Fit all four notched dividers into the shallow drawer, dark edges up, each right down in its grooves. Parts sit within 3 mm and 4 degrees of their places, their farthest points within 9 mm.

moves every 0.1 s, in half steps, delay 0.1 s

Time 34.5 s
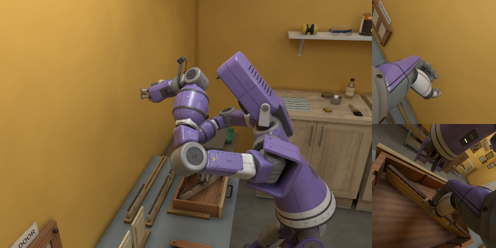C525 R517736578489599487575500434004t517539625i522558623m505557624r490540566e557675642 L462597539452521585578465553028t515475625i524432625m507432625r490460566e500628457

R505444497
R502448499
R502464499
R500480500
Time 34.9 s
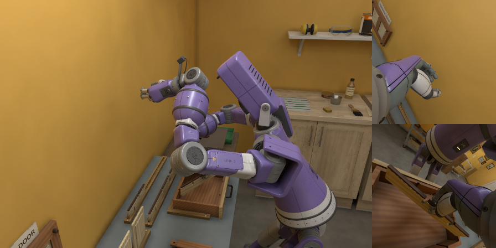C525 R518725577488599487575500434004t517539625i522558623m505557624r490540566e558670643 L462597539452521585578465552028t515475625i524432625m507432625r490460566e500628456

R500492500
hold
hold
hold
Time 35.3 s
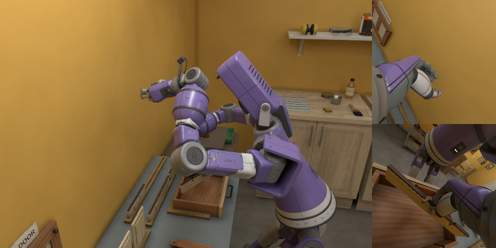C525 R518722577489599487575500434004t517539625i522558623m505557624r490540566e558670644 L462597539452521585578465553028t515475625i524432625m507432625r490460566e500628456

R508500497500488500500
R516500495501474502500
R523500492502460503500
R529500490504450502500e472496487
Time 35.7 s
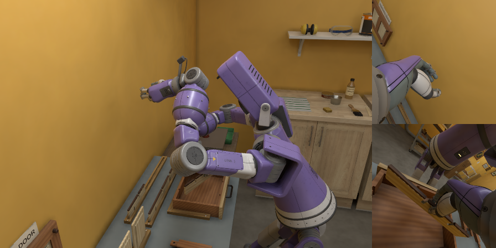C525 R521722576489598486583501444003t517539625i522558623m505557624r490540566e556670643 L462597539452521585578465553028t515475625i524432625m507432625r490460566e500628456

R531502489504448502500e471496485
R528502491502454503500
R520506494501468502500
R512510497502482499500
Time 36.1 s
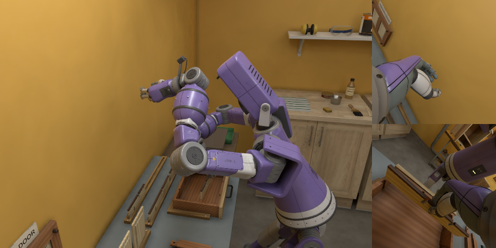C525 R527723575492599485597504477004t517539625i522558623m505557624r490540566e551670640 L462597539452521585578465553028t515475625i524432625m507432625r490460566e500628456

R505508497500492500500
hold
R500500500500500500500
hold
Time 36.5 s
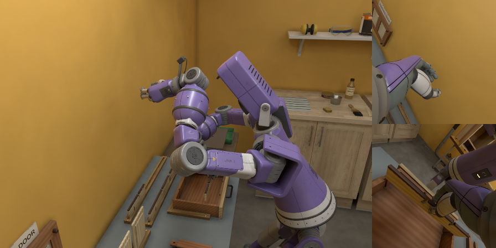C525 R528724574493599484598504483003t517539625i522558623m505557624r490540566e550671639 L462597539452521585578465553028t515475625i524432625m507432625r490460566e500628456

hold
R501506502
R501512502503498501500
R499514503
R500512500
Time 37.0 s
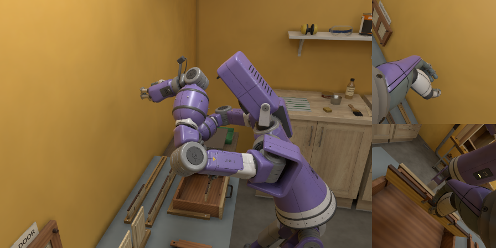C525 R528725574493599485598504483003t517539625i522558623m505557624r490540566e550671639 L462597539452521585578465553028t515475625i524432625m507432625r490460566e500628456

R500512500
R500510500
R499506496
R497502492
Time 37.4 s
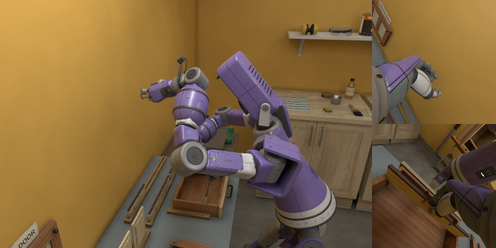C525 R528728574493599486599505484003t517539625i522558623m505557624r490540566e550673638 L462597539452521585578465553028t515475625i524432625m507432625r490460566e500628456

R498502494
R499504498
R500504500
R502504503
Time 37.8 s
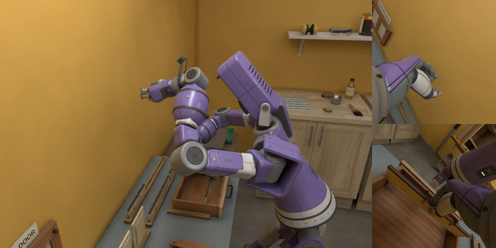C525 R528729574493599486599504484003t517539625i522558624m505557624r490540566e550673638 L462597539452521585578465553028t515475625i524432625m507432625r490460566e500628457

hold
R501504502
hold
hold
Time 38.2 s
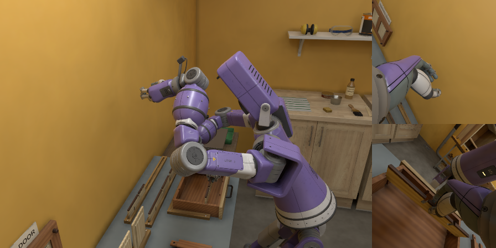C525 R528730574493599486599505484003t517539625i522558624m505557624r490540566e550673638 L462597539452521585578465553028t515475625i524432625m507432625r490460566e500628456

hold
R500514500
R500528500
R500536500
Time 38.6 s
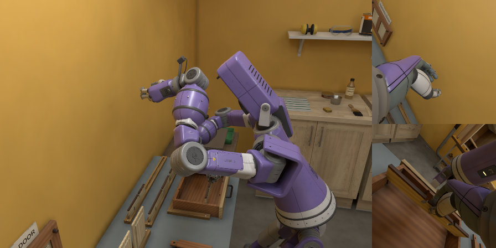C525 R528731574493599486599505484003t517539625i522558623m505557624r490540566e550674638 L462597539452521585578465553028t515475625i524432625m507432625r490460566e500628456

R499538503
R501536502
R500528500e501506497
R500520500e499502498
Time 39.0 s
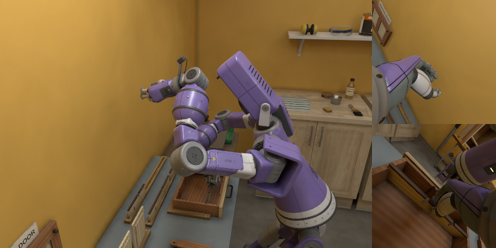C525 R528739574493599486599504484003t517539625i521558624m505557624r490540566e551678637 L462597539452521585578465553028t515475625i524432625m507432625r490460566e500628456

R500512500
R500508500
hold
hold
R500506500t499503499i500495499m500495498
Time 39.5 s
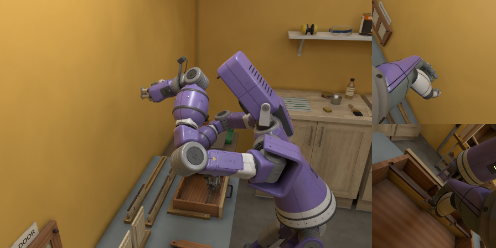C525 R528741574493599486599505484003t517539625i521558623m505557623r490540566e550678636 L462597539452520585578465553028t515475625i524432625m507432625r490460566e500628456

R500504500t500499500i500499500m500499500
R500502500i500501500m500501500
Rt500500499i500502500m500502500
Rt500499500i500503500m500503500
R500494500t500498500i500503500m500503500
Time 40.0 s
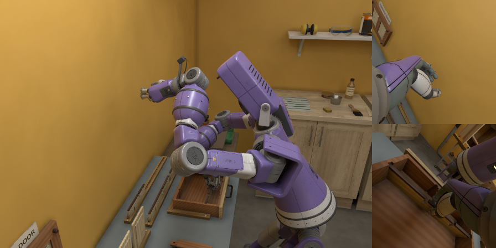C525 R528741574493599486599505484007t516537625i522560624m505558624r490540566e551678636 L462597539452521585578465553028t515475625i524432625m507432625r490460566e500628456

R500472500t499488500i500510501m500509501
R500448500i501510501m501509501
R494428499503504501500t499492499m501505501
R484420494507514503500i502501501
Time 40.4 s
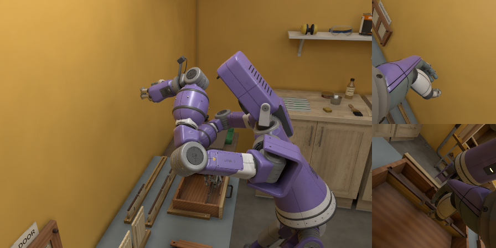C525 R528735574493599486599505483025t516528625i522569625m505567624r490540566e550676637 L462597539452520585578465553028t515475625i524432625m507432625r490460566e500628456

R461436487518536510500i501498501m501500501e476462496
R439462480527556516500i501497500e467468486
R428482478528568517500e464482478
R425492477525572517500e465488475
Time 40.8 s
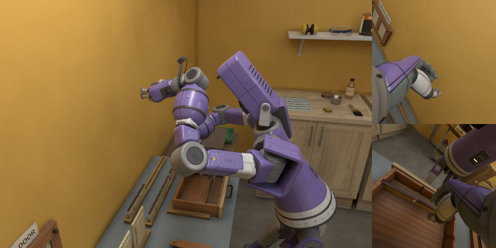C525 R520722572484599501591515461028t515525624i524569626m506568625r490540566e546668636 L462597539452520585578465553028t515475625i524432625m507432625r490460566e500628456

R428498478522574515500e467490476
R426500479517578515500e469492475
R425502480512578514500e473494477
R429502482509576513500
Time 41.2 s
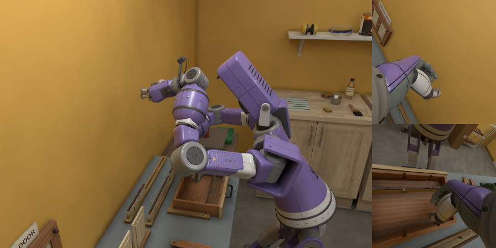C525 R504721568481594528554534423028t515525624i524568625m506568626r490540566e538666631 L462597539452521585578465553028t515475625i524432625m507432625r490460566e500628457

R429502482506578513500
R427502483502580513500
R426500486499580513500
R426500486496578512500
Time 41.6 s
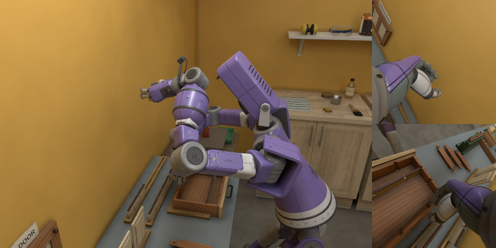C525 R488721564494591540500540408028t515525624i524568625m506568626r490540566e533666625 L462597539452521585578465553028t515475625i524432625m507432625r490460566e500628457

R425500487492578513500e482502476
R427502488490576514500e485502477
R426500489485578514500e485506477
R426500489484578515500
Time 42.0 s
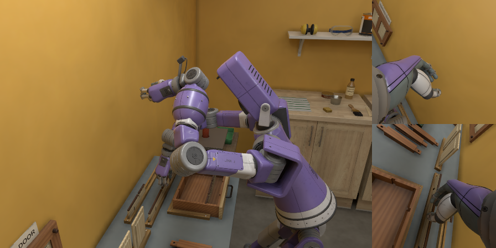C525 R473721561508593534445533423028t515525624i524568625m506568626r490540566e529666619 L462597539452521585578465553028t515475625i524432625m507432625r490460566e500628457

R426502489481576515500
R426502489478574517500
R427510491476574518500
R427516491473572518500
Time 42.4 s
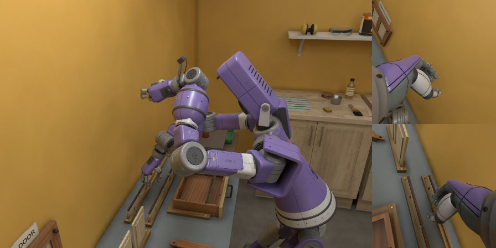C525 R457721557513598513409517463028t515525624i524568625m506568626r490540566e526669613 L462597539452521585578465553028t515475625i524432625m507432625r490460566e500628457

R431526490472566519500
R440534492475558516500e493530464
R458530494482542512500e495522470
R477518498490524507500
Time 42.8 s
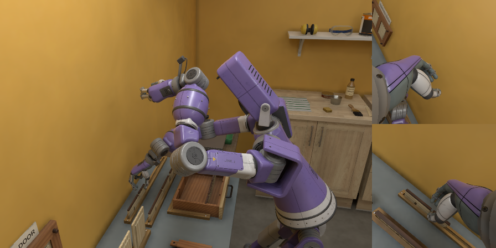C525 R441726553502599489401503510028t515525624i524568625m506568626r490540566e524676604 L462597539452521585578465553028t515475625i524432625m507432625r490460566e500628457

R488512500493514504500
R494510499497508502500
R496506501499504503500
hold
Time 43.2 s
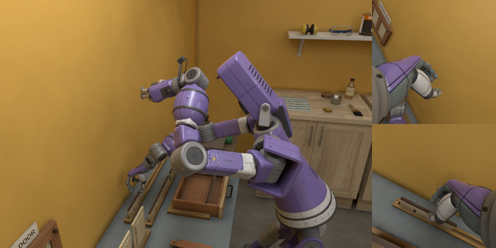C525 R437728553497599483403501523028t515525624i524568625m506568626r490540566e523678601 L462597539452521585578465553028t515475625i524432625m507432625r490460566e500628457

hold
R500500500
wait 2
R500518500
R500538500
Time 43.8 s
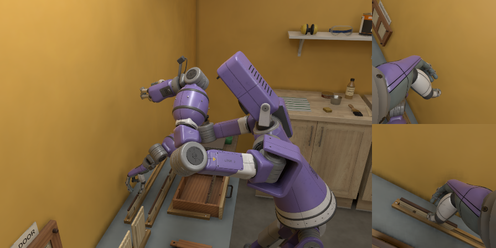C525 R437729552496598483403500523028t515525624i524568625m506568626r490540566e523678601 L462597539452521585578465553028t515475625i524432625m507432625r490460566e500628456

R500550500
R500552500
R500544500
R500534500
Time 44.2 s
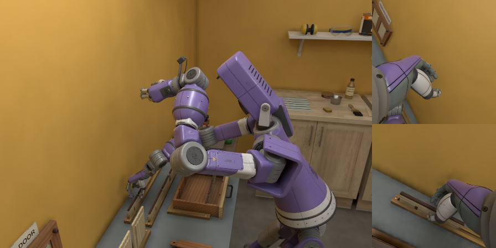C525 R437738553496598483403500523028t515525624i524568625m506568626r490540566e525683599 L462597539452521585578465553028t515475625i524432625m507432625r490460566e500628456

R500518500
hold
R500500500
hold
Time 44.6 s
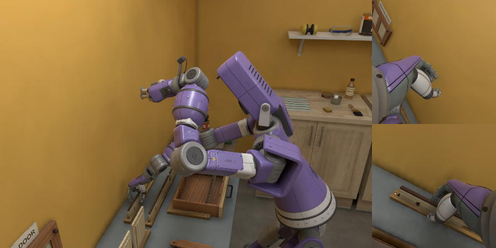C525 R437743553496598483403500523028t515525624i524568625m506568626r490540566e525685597 L462597539452521585578465553028t515475625i524432625m507432625r490460566e500628457

Rt500506501i497495501m498494500
Rt500511500i498491498m498492498
Rt501512500i498490497m498491498
Rt502514498i499490497m499491497
Rt502510498i499491497m500492497
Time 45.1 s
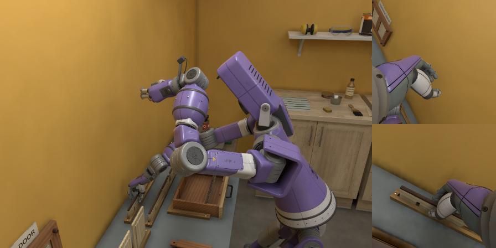C525 R437743553496599483403500523008t516536624i521558623m504559624r490540566e525685598 L462597539452521585578465553028t515475625i524432625m507432625r490460566e500628456

Rt502514497i500491497m501492497
Rt502519494m501492497
Rt502521493
Rt501523492
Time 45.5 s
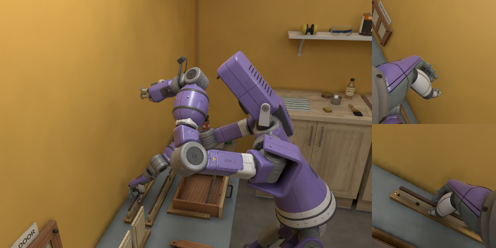C525 R437743553496599483403500523004t516537625i522556623m504556624r490540566e525685598 L462597539452521585578465553028t515475625i524432625m507432625r490460566e500628456

Rt501523491
Rt501525489i499492496
hold
hold
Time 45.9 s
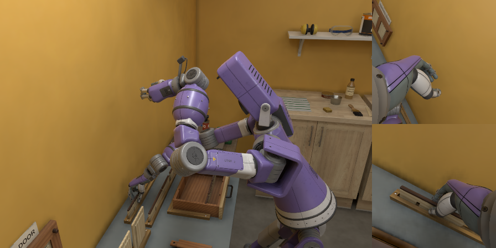C525 R437743553496599483403500523004t516539625i522558623m504558624r490540566e525685598 L462597539452521585578465553028t515475625i524432625m507432625r490460566e500628456

R500480500
R500458500e494476513
R500432500e490464518
R500418500e490462518
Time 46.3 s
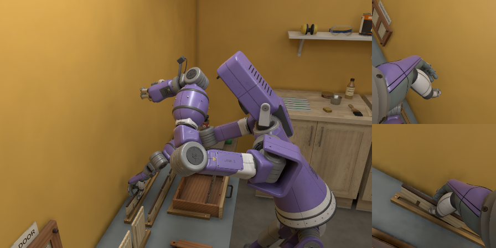C525 R437737553496599483403500523004t516540624i522559623m504558624r490540566e525683599 L462597539452520585578465552028t515475625i524432625m507432625r490460566e500628456

R500430500
R500456500
R500474500
R500484500
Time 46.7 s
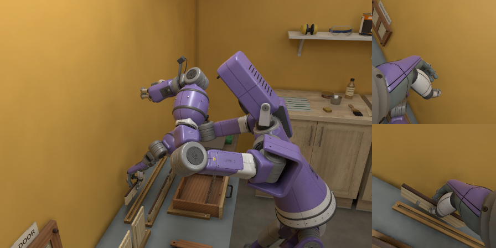C525 R437724552496598483403500523004t516540624i522559623m504558624r490540566e523676602 L462597539452521585578465552028t515475625i524432625m507432625r490460566e500628456

R498490501
hold
R500498500
hold
hold
